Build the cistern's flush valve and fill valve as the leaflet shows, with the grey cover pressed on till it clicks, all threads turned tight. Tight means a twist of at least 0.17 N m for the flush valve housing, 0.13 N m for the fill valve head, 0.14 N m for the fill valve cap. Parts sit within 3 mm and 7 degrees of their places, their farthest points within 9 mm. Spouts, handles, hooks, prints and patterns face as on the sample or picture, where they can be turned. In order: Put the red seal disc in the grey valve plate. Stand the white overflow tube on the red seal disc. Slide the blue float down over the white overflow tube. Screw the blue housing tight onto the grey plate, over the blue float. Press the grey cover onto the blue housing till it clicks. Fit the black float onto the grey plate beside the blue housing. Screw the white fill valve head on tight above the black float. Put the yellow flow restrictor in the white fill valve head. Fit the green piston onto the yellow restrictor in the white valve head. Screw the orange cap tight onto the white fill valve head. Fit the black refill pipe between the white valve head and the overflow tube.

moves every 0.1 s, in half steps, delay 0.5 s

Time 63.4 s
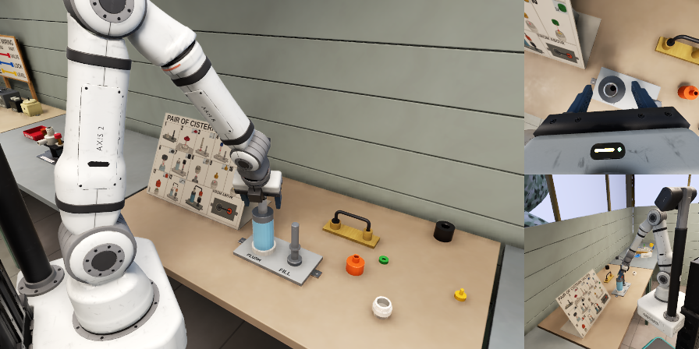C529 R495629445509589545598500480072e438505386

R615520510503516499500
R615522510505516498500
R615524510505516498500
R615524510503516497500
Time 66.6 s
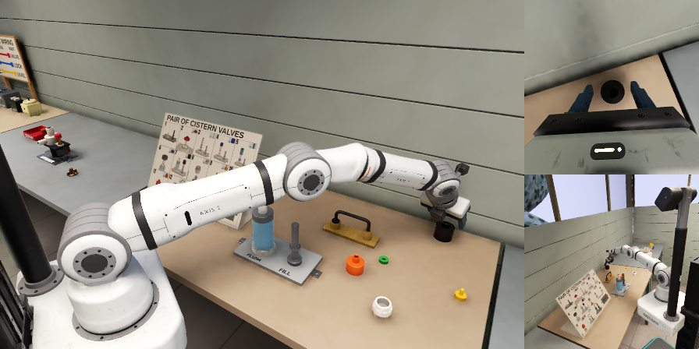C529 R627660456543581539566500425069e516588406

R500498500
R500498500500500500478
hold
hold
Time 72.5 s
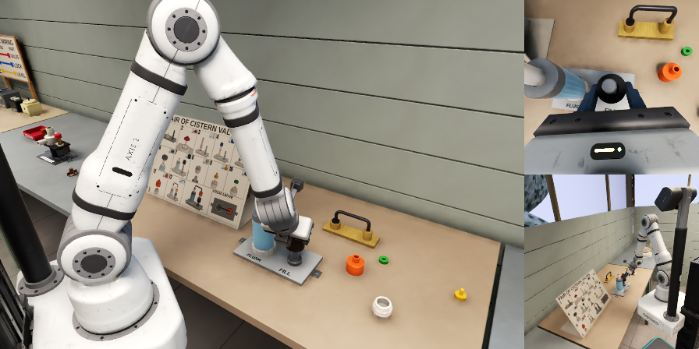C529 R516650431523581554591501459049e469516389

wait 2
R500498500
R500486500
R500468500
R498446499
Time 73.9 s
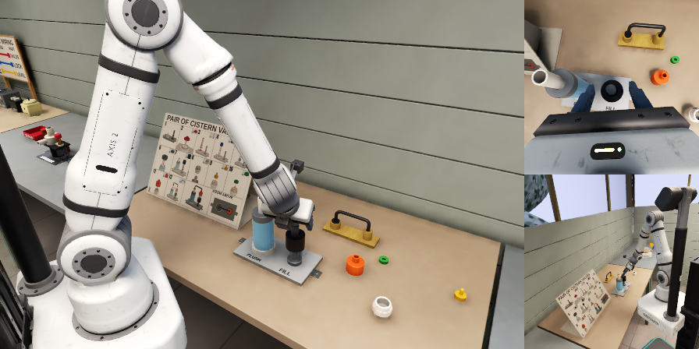C529 R516635431523582552593497463063e453508385

R565532438465424479500
R567534439467424482500
R567534439468422484500
R568536437471422488500
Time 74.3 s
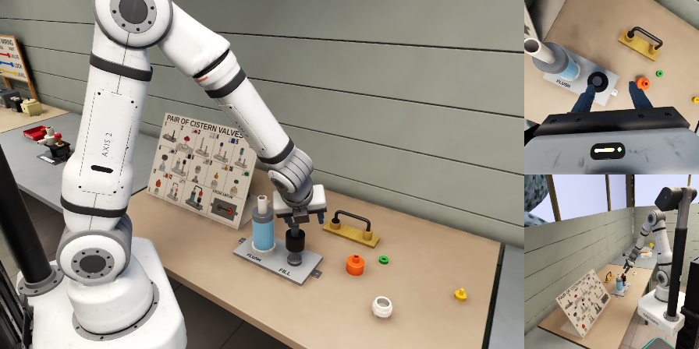C529 R525635423518589542597477506063e459510384

R566536437471420492500
R565536438472420495500
R563536442474420495500
R557538446477422499500
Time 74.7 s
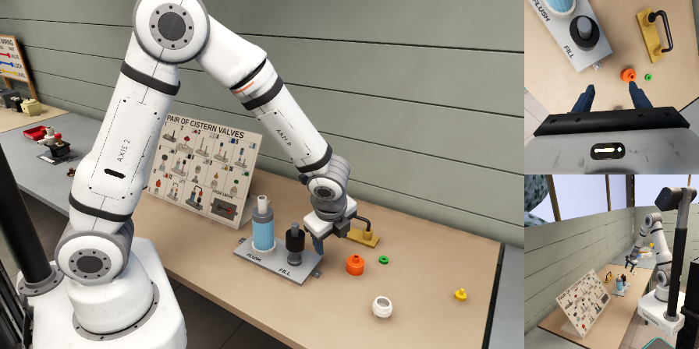C529 R539641410511595528573473562063e472517383

R548540453480428502500
R530534469483444504500
R513526486488464502500
R502514496496484500500
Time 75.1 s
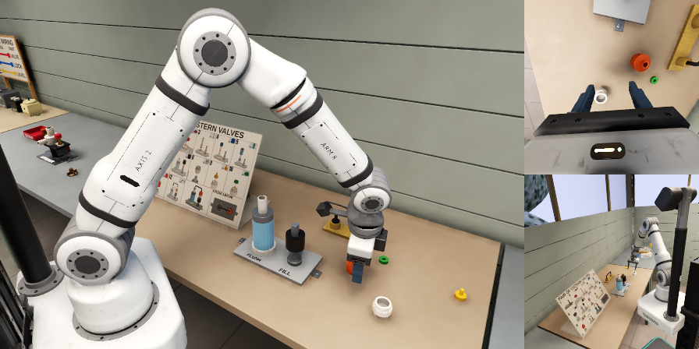C529 R552649397504599513524486596063e486526382

hold
R500500500500500500500
hold
R500500500
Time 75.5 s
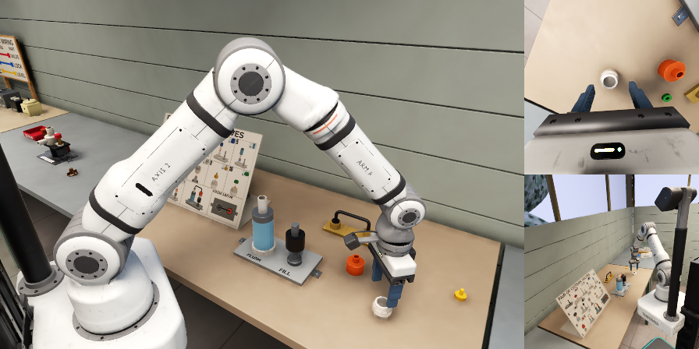C529 R561657388499600501477499597063e494534382

R500512500
R499526502
R499540502
R499548502
R499544502
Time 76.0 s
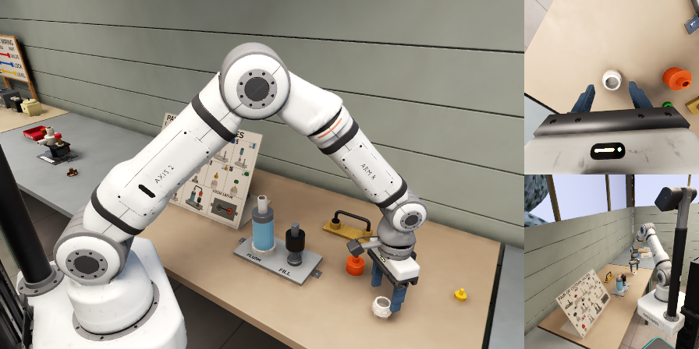C529 R561658388499600500473500596063e495534382

R499534502
R500518500
hold
hold
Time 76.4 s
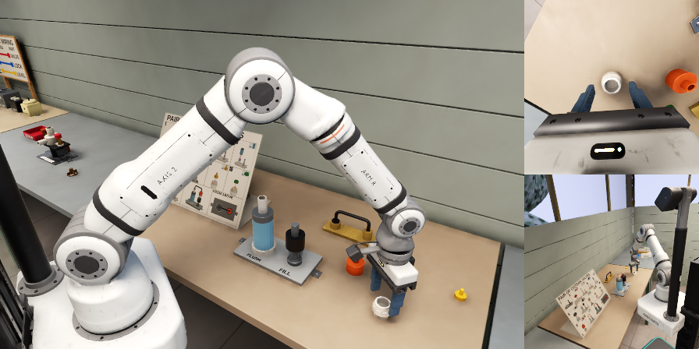C529 R561664388499600500473500596063e498538382

R500498500500500500474
hold
R500500500
hold
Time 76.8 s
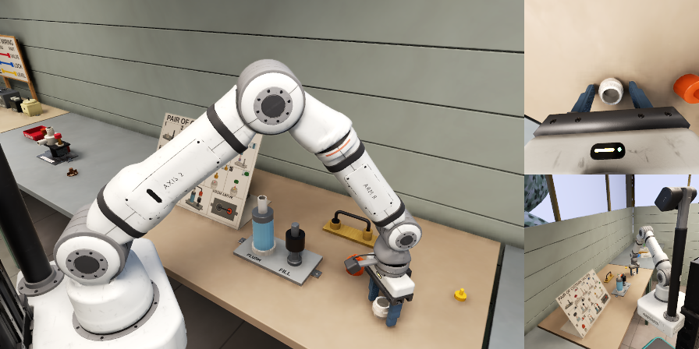C529 R561670388499600500473500596063e500541383

hold
hold
hold
hold
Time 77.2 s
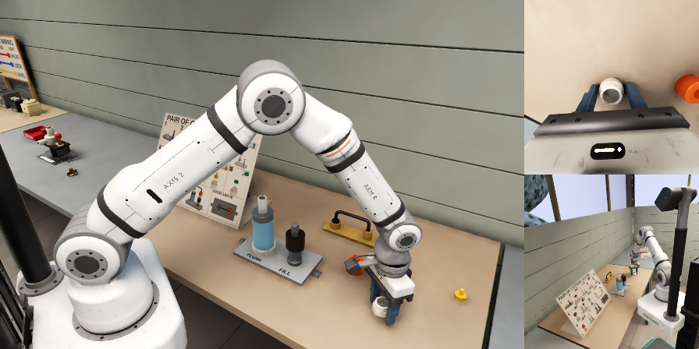C529 R561670388499600500473500596043e500541383

R500486500500494500500
R497472503500484500500
R486454513500458500500
R471442527500430500500
R457434540500408500500
R445434548500400500500
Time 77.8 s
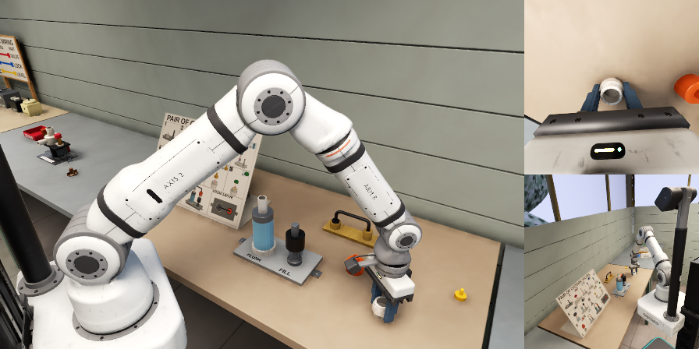C529 R561669388499600500472500596041e500541383

R438438554500396500500
R437440556500396500500
R437440558501396503500
R437440558501398503500
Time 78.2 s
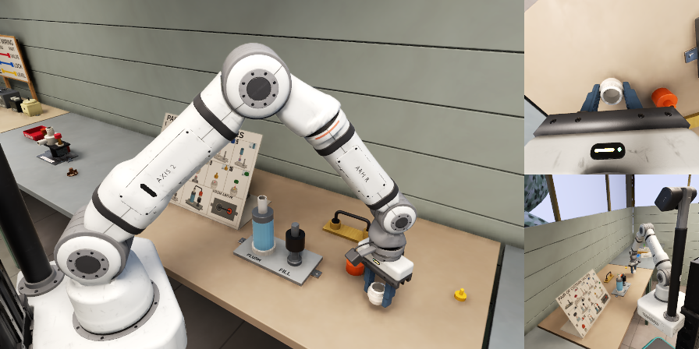C529 R556658394499600500432500574041e492532385

R437442558502398501500
R434442559500398500500
R435444557500396500500
R437450556500394500500
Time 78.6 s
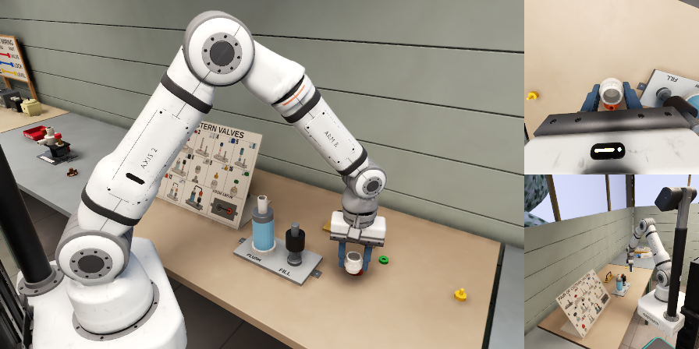C529 R543645405499600499400499507041e478521389

R441462553502392501500
R445476548501390503500
R457496540501394503500
R468516530500402500500
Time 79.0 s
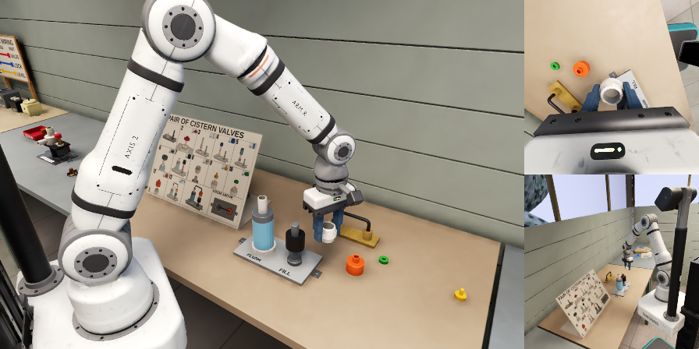C529 R529633418500600499422499437041e463513392

R482528516500426500500
R492528508500452500500
R499520502502476501500
hold
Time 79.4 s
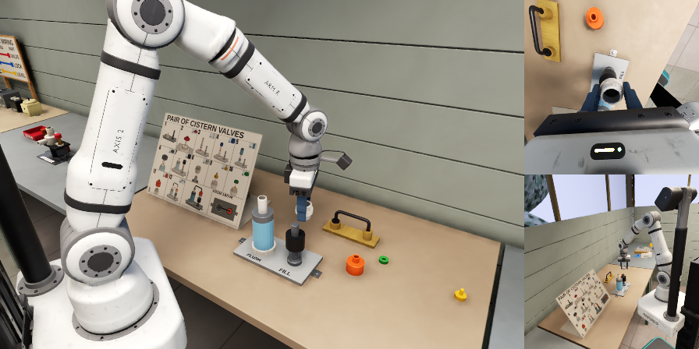C529 R518628428499600499489499401041e455510393

hold
hold
R500506500
R500512500
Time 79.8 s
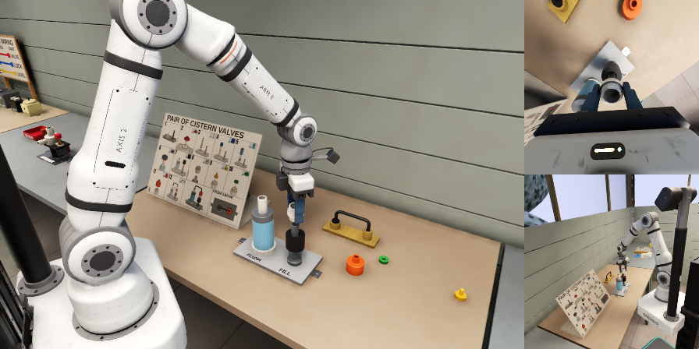C529 R515633430499600499528500404041e456511395

R500516500
R500516500
R500516500
R500514500
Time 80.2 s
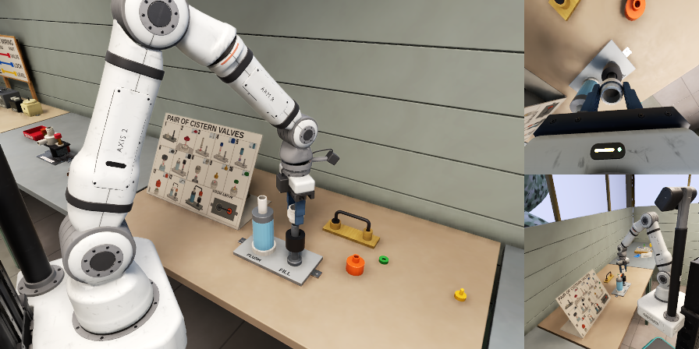C529 R515633430499600500529500404041e457511396

R500510500
R500504500
hold
hold
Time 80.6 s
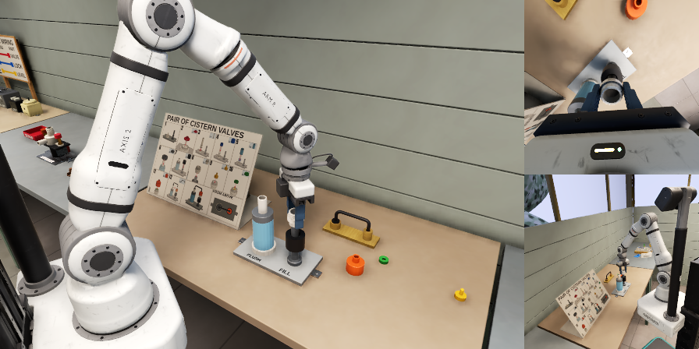C529 R515637430499600500529500404041e459512397

R502500501500528500500
R502500501500558500500
R502500501500586500500
R502500501500604500500
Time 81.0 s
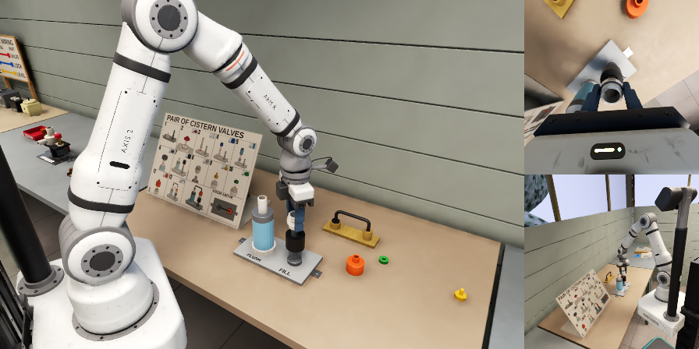C529 R515638430499600500529500404041e459513397

R502500501500612500500
R502500501500614500500
R502500501500614500500
R502500501500614500500
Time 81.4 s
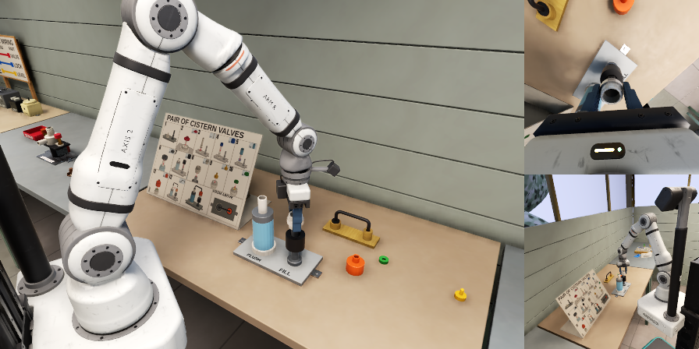C529 R515638430499600500493500400041e459513397

R502500501500614500500
R502500501499614502500
R503500499499614502500
R503500499499612502500
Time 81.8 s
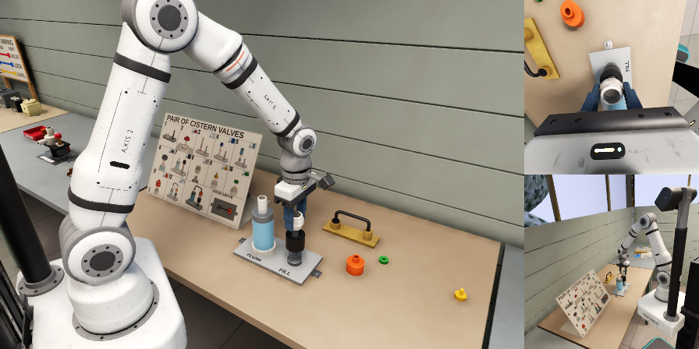C529 R515638430499600500422499437041e459513397

R503500499499612502500
R501500498499614502500
R501498498499614502500
R501498498500614500500
